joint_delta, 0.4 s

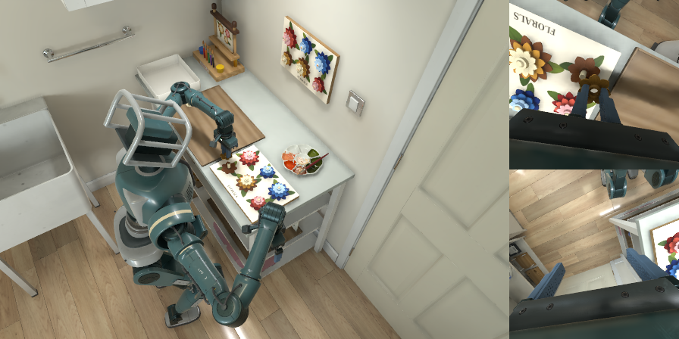R joints 106 81 -86 124 -75 105 -135, 331 -338 183, 0 1 -100, -1 100 1, 110. L joints 83 52 -77 126 91 -98 93, 359 185 99, -1 0 -100, -34 94 0, 20. Torso joints 310. Base. Camera 35 -843 1335, 26 57 -78, 92 -39 2

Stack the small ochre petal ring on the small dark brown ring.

R502499501499502502500500 L497450466489474522473496 T498 B500500500
